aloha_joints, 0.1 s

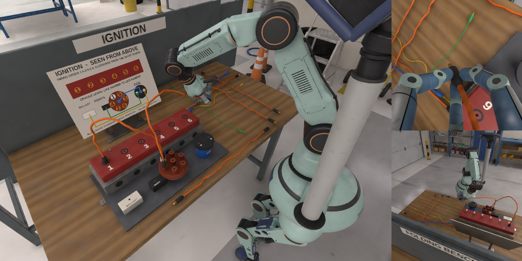R joints -15 24 92 -28 80 -60, 439 6 1051, -21 -51 -83, 1 85 -52, 11, tips 0 -15 146, 11 6 146, -12 6 147. Torso joints 275. Base. Camera 4 670 1621, 43 -58 -69, -80 -60 1
[-0.265, 0.415, 1.611, -0.494, 1.400, -1.041, 0.08, 0.000, -0.015, 0.146, 0.011, 0.006, 0.146, -0.012, 0.006, 0.147, 0.275, 0.000, 0.000, 0.000]

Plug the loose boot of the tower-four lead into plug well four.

[-0.267, 0.416, 1.525, -0.389, 1.403, -1.197, 0.00, 0.000, -0.003, 0.140, -0.009, -0.004, 0.134, 0.011, -0.003, 0.133, 0.275, 0.000, 0.000, 0.000]
